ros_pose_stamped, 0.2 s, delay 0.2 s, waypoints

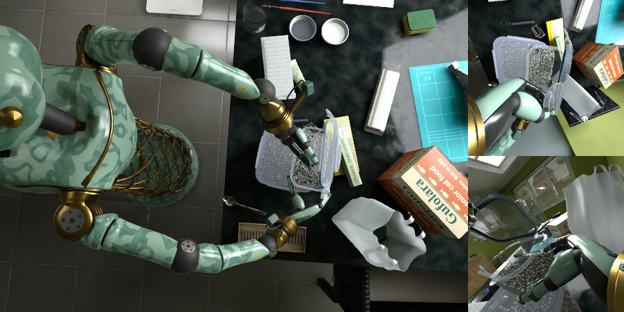R 584 -69 168, 5 96 -26, 100 -5 1, 77, tips 15 -13 102, 19 76 105, 3 75 106. L 563 -31 306, 71 -70 -4, 4 -1 100, 0, tips 12 -35 104, 19 -47 103, 5 -46 105. Camera 399 -117 1083, -2 11 -99, 100 6 -1
right_pose: {position: {x: 0.5845, y: -0.0693, z: 0.1679}, orientation: {x: -0.573, y: -0.548, z: -0.443, w: 0.418}}
right_gripper: {position: 0.0766}
right_thumb: {thumb_x: 0.0153, thumb_y: -0.0133, thumb_z: 0.1021}
right_index: {index_x: 0.0187, index_y: 0.0764, index_z: 0.1053}
right_middle: {middle_x: 0.0032, middle_y: 0.0754, middle_z: 0.1062}
left_pose: {position: {x: 0.5630, y: -0.0313, z: 0.3065}, orientation: {x: 0.662, y: 0.284, z: 0.259, w: 0.643}}
left_gripper: {position: 0.0000}
left_thumb: {thumb_x: 0.0124, thumb_y: -0.0350, thumb_z: 0.1037}
left_index: {index_x: 0.0192, index_y: -0.0471, index_z: 0.1032}
left_middle: {middle_x: 0.0046, middle_y: -0.0456, middle_z: 0.1051}

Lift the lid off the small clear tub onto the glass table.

right_pose: {position: {x: 0.5846, y: -0.0692, z: 0.1678}, orientation: {x: -0.573, y: -0.549, z: -0.440, w: 0.420}}
right_gripper: {position: 0.0618}
right_thumb: {thumb_x: 0.0142, thumb_y: 0.0226, thumb_z: 0.1041}
right_index: {index_x: 0.0175, index_y: 0.0434, index_z: 0.0993}
right_middle: {middle_x: 0.0035, middle_y: 0.0533, middle_z: 0.1021}
left_pose: {position: {x: 0.6051, y: -0.0378, z: 0.3199}, orientation: {x: 0.660, y: 0.285, z: 0.261, w: 0.644}}
left_thumb: {thumb_x: 0.0135, thumb_y: -0.0611, thumb_z: 0.0896}
left_index: {index_x: 0.0165, index_y: -0.0301, index_z: 0.0946}
left_middle: {middle_x: 0.0042, middle_y: -0.0356, middle_z: 0.1001}
